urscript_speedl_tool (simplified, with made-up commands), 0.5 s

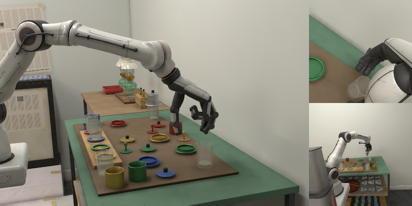R 115 356 1233, -2 100 0, 96 2 28, 74, tips 22 18 177, 34 114 178, 9 114 178, -14 57 94, -30 56 84. Base. Camera 1270, -1 21 98, 100 3 0

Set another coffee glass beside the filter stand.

speedl(in_tool([-0.071, 0.060, 0.026, 0.00, 0.01, 0.13]), a=5)
rq_move(116)
set_thumb([0.000, 0.000, 0.000])
set_index([0.000, 0.000, 0.000])
set_middle([0.000, 0.000, 0.000])
set_ring([0.000, 0.000, 0.000])
set_little([0.000, 0.000, 0.000])
set_base([0.000, 0.000, 0.000])
